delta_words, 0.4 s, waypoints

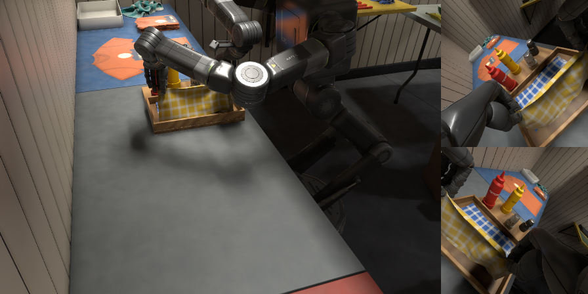R 13 553 1189, -1 100 2, -49 -2 87, 0, tips 15 32 124, 20 47 124, 3 46 125, -13 47 122, -27 49 110. L -188 553 1129, 0 100 3, 9 2 -100, 0, tips 15 -35 125, 21 -49 125, 3 -48 126, -13 -47 122, -27 -48 109. Base. Camera 688, 0 57 82, 100 0 0

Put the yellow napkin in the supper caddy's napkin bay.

R left 16 down 51 away 53 tipaway 0t502514496i500493498m501496498r500500500l500501500 L left 16 down 51 away 52 tipaway 0t501483494i499509497m501506497r500499500l500499500 B500500500
